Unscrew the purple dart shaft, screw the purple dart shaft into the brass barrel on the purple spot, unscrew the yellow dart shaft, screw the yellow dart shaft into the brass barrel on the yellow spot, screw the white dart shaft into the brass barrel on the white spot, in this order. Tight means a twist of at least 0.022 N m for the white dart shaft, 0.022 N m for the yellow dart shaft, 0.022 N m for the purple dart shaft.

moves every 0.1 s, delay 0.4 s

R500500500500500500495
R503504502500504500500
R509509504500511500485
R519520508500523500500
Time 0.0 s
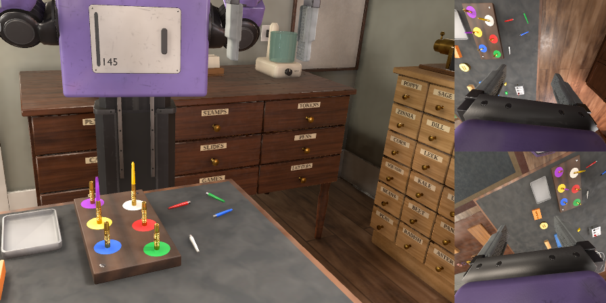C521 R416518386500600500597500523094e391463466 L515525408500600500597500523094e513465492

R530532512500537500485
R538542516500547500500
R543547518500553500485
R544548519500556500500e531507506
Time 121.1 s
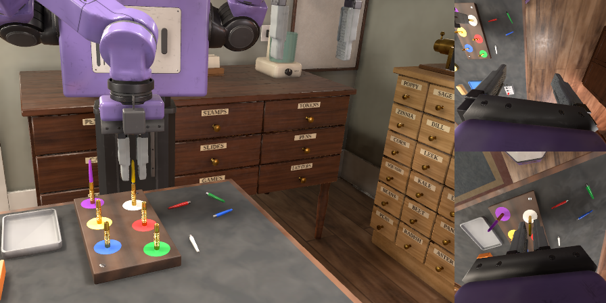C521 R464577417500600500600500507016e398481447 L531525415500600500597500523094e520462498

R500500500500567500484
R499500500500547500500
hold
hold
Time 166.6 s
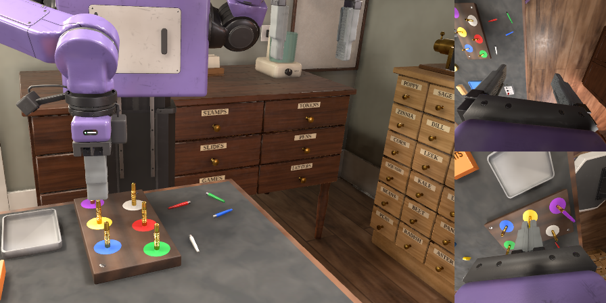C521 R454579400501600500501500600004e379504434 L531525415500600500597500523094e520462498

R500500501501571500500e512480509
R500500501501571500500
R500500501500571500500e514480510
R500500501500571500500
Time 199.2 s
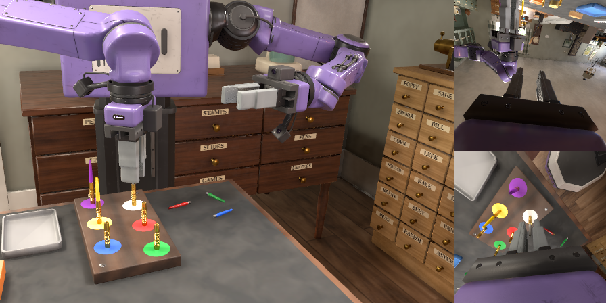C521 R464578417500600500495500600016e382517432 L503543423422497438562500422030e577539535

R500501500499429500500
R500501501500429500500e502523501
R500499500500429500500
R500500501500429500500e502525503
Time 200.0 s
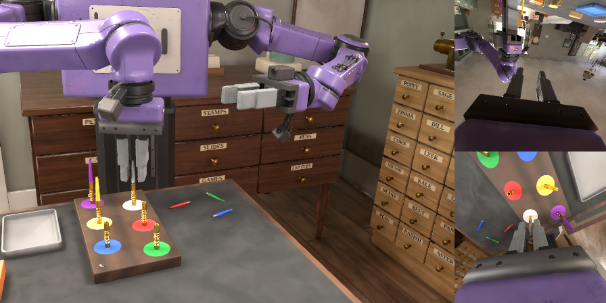C521 R464578416499600500404500473016e382533432 L503543423422497438562500422030e577539535

R500499500500442500484
R500500500500466500500
hold
R500501501500498500500
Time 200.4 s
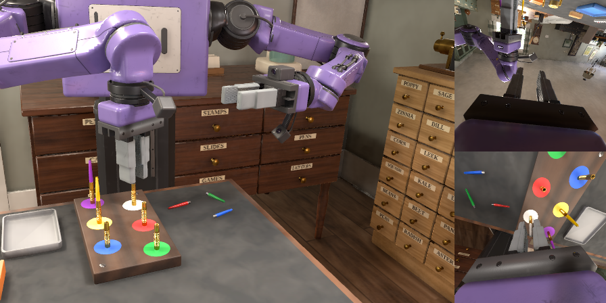C521 R464578416500600500451500413016e383540433 L503543423422497438562500422030e577539535

R500501501500513500500
R500501501500537500500e496489497
R500501501500559500500e495484496
R500501501500569500500
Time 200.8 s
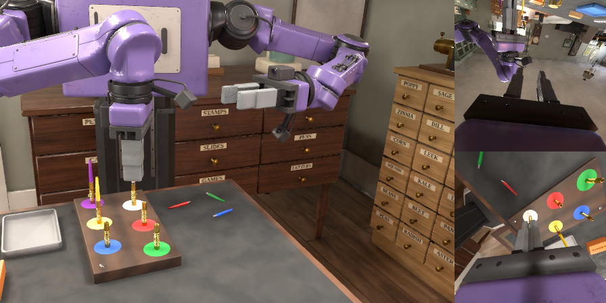C521 R464578416500600500501500400004e385544434 L503543423422497438562500422030e577539535

R500501501500571500500e495479496
R500501501500572500500
R500501501501572500500e498478497
R500501501501572500500e497480498
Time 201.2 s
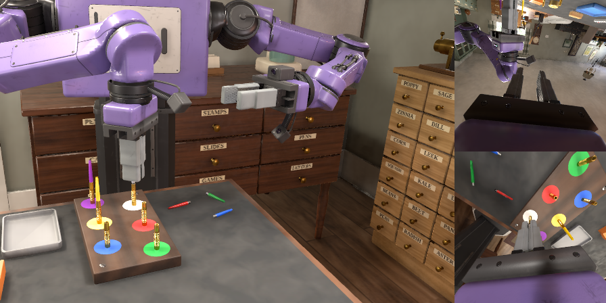C521 R464578416500600500465500406004e384541433 L502543423422497438562500422030e577539535

R500501501501572500500
R500501501500572500500e498479499
R500501501500572500500
R501501501501571500500e502480500
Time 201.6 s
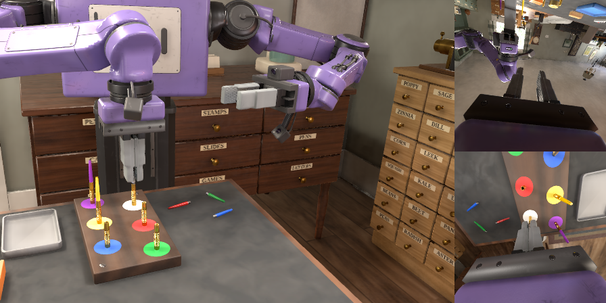C521 R464578416500600500402500479004e382531432 L502543423422497438562500422030e577539535

R501501501501571500500
R501501501501571500500e503480501
R501501501500572500500
R501501501500572500500e501478503
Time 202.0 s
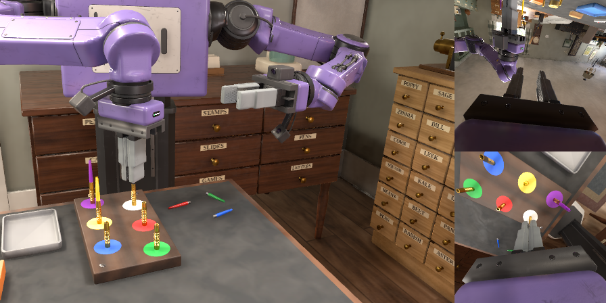C521 R464578416500600499423501564004e381522431 L502543423422497438562500422030e577539535

R501501501500571500500
R501501501501571500500e504479504
R501500501501571500500e504478505
R501500500500571500500e505480505
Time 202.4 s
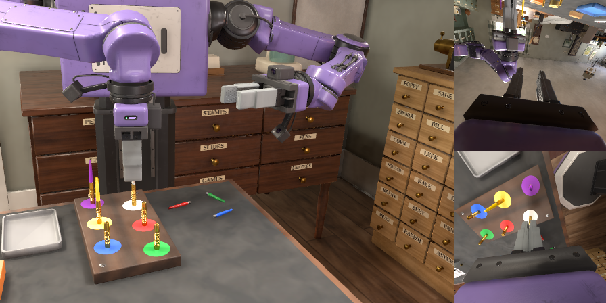C521 R464578416500600500502500600004e382514432 L502543423422497438562500422030e577539535

R501500500500571500500
R501500500500571500500e507476508
R501500500500572500500
R501500500500572500500e509477509
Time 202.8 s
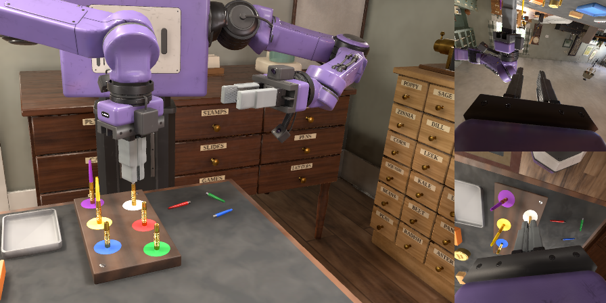C521 R464578416500600500579500561004e384506434 L502543423422497438562500422030e577539535

R500500500500558500500
R500500500499534500500
hold
R500500500500502500500
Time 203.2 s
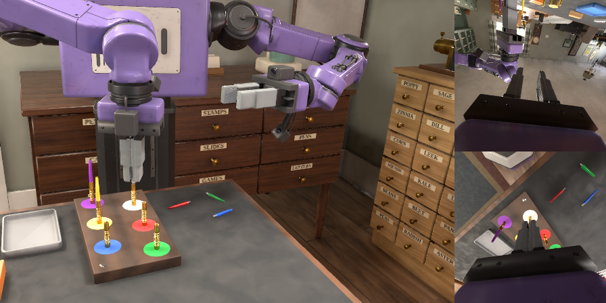C521 R464578416500600500599500487004e386499436 L502543423422497438562499422030e577539535

hold
hold
R500500500500500500512
hold
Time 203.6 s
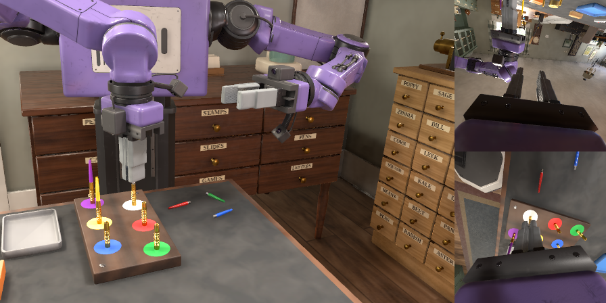C521 R464578416500600500579500439004e388494438 L503543423422497438562500422030e577539535

hold
hold
R500500500500486500500
R500500500500463500500e493515493
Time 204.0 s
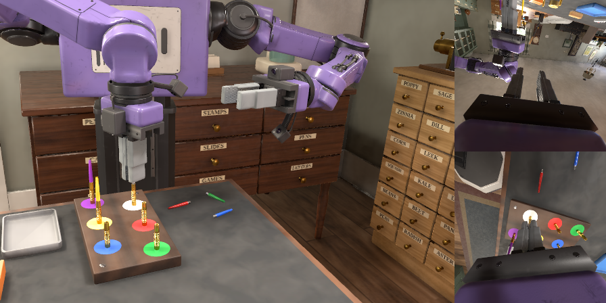C521 R464578416500600500579500439016e388494438 L503543423422497438562500422030e577539535

R500500500500442500500
R500501500500432500500e489526490
R500501500500429500500
R499501500500428500500e491526492
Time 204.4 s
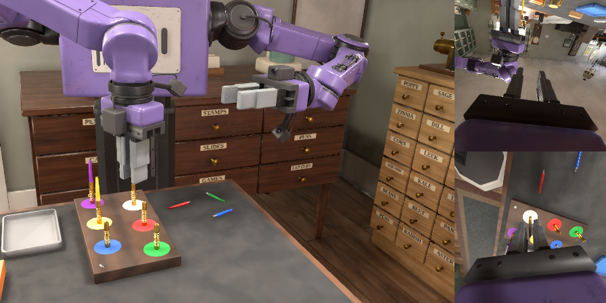C521 R464578417500600500589500453016e388495437 L503543423422497438562500422030e577539535

R500500500500428500500
R500500500500429500500e493525494
R500500500500429500500
R500500500500429500500e497527495
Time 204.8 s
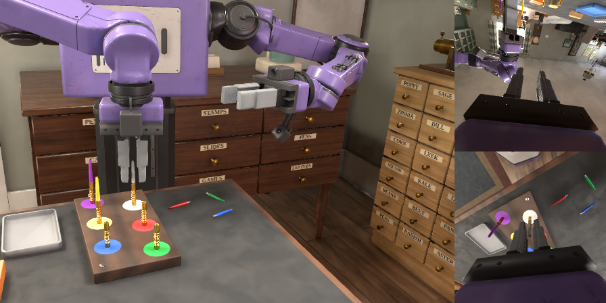C521 R464578416500600500593500538016e384504434 L503543423422497438562500422030e577539535

R500500500500429500500
R500500500500429500500e498525497
R499500500500429500500
R500501500500429500500e498522499
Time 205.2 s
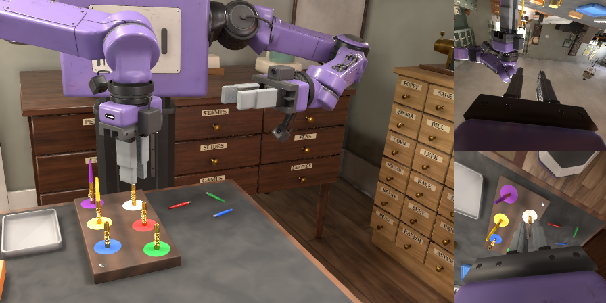C521 R464578416500600500528500596016e382513432 L503543423422497438562500422030e577539535

R500500500500429500500e499522499
R500500501500429500500e500525500
R500499500500428500500
R500501500500428500500e502522501
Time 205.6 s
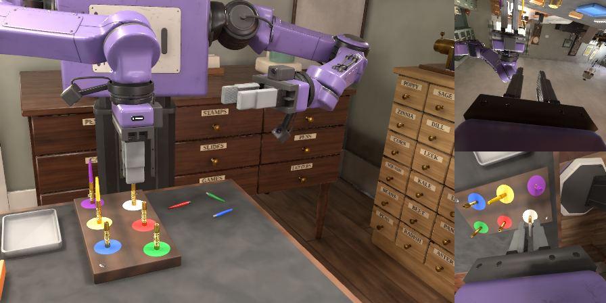C521 R464578416500600500443500582016e381521431 L503543423422497438562500422030e577539535

R500501500500429500500
R500501500500429500500e502525503
R500500500500429499500
R500500501500429499500e504525504
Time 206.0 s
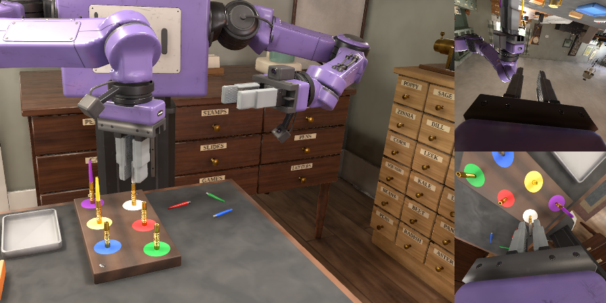C521 R464578416500600500400500506016e382529431 L503543423422497438562500422030e577539535

R500500501500429500500
R500500500500429500500e506523505
R500500500500442500484
R500501500500466500500
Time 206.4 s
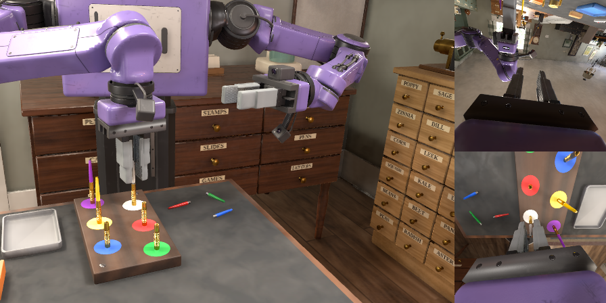C521 R464578416500600501433500426016e383537432 L503543423422497438562500422030e577539535

hold
R500500501500497500500
R500500501500513500500
R500500501500537500500e496489497
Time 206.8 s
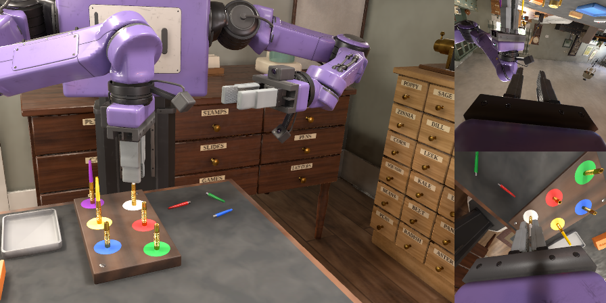C521 R464578416500600500496500400005e385543434 L503543423422497438562500422030e577539535

R500500501500559500500e495484496
R500501501500569500500
R500501501500571500500e495479496
R500501501500572500500
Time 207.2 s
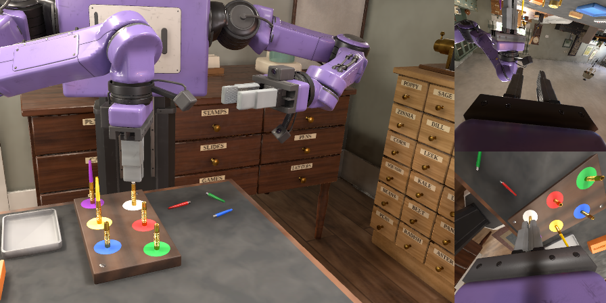C521 R464578416500600500485500401004e384542433 L502543423422497438562500422030e577539535

R500501501500572500500e498478497
R500501501501572500500e497480498
R500501501501571500500
R500501501501571500500e498479499
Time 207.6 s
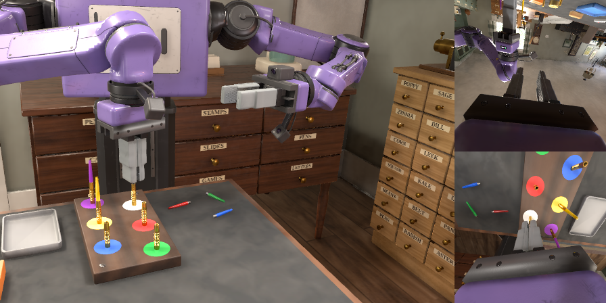C521 R464578416500600500414500448004e382535432 L502543423422497438562500422030e577539535

R500500501500571500500
R500500501500572500500e501479500
R501500501501572500500
R501500501501571500500e503481501
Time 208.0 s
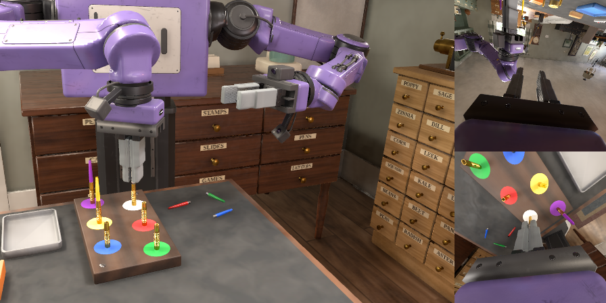C521 R464578416500600500406500535004e381527431 L502543423422497438562500422030e577539535

R501500501501571500500
R501500501500571500500e502478503
R501500501500571500500e504478503
R501500501500571500500
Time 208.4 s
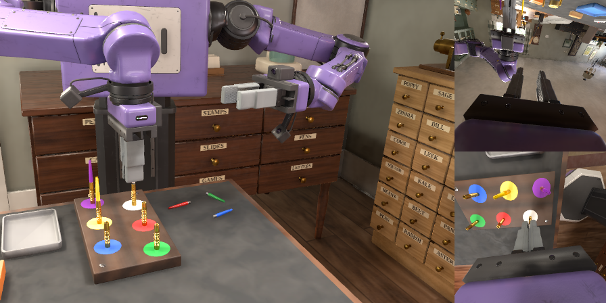C521 R464578416500600500469500595004e382519432 L502543423422497438562499422030e577539535

R501500501500571500500e505476505
R501500500500572500500e506477506
R501500500500572500500
R501500500500571500500e507478507
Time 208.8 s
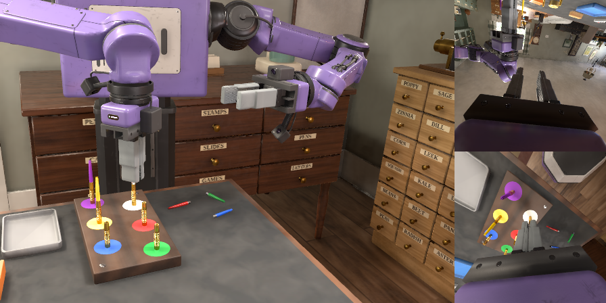C521 R464578416500600500545500589004e382513432 L502543423422497438562500422030e577539535

R501500500500571499500
R500500500500571499500e508477509
R500500500500558500500
R500500500500534500500
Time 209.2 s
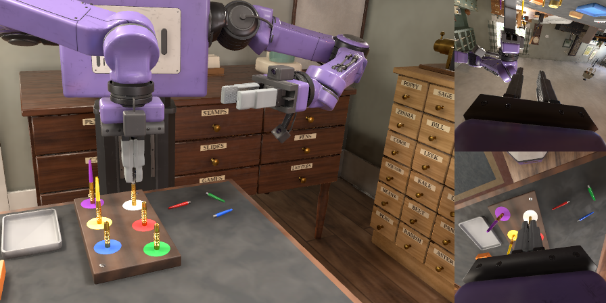C521 R464578416499600500600501509004e385501435 L502543423422497438562499422030e577539535

hold
hold
R500500500500500500500
hold
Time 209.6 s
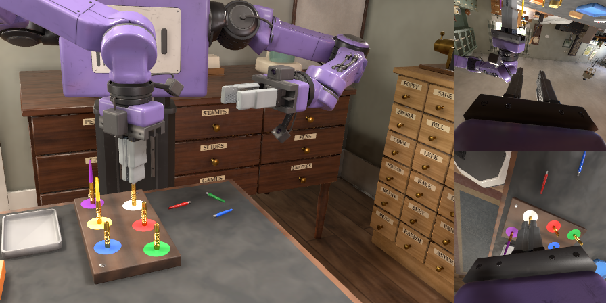C521 R464578416500600500581500441004e388494438 L503543423422497438562500422030e577539535

R500500500500500500512
hold
hold
hold
R500500500500487500500e497506497
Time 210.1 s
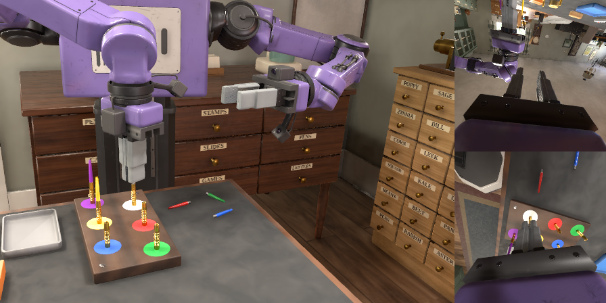C521 R464578416500600500579500439004e388494438 L503543423422497438562500422030e577539535

R500500500500463500500e494515493
R500500500500442500500e491523490
R500500500500431500500
R500500500500429500500e492525491
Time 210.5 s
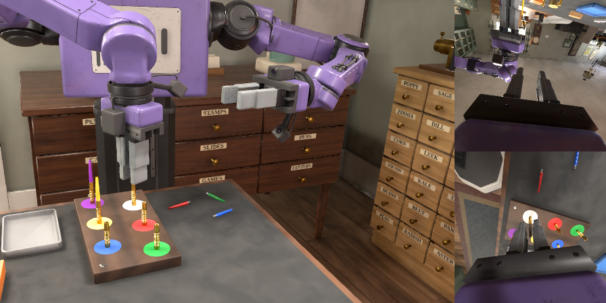C521 R464578416500600500580500439016e388494438 L503543423422497438562500422030e577539535

R500500500500428500500
R500501500500429500500e493526493
R500501500500429500500
R499501500500429500500e495525495
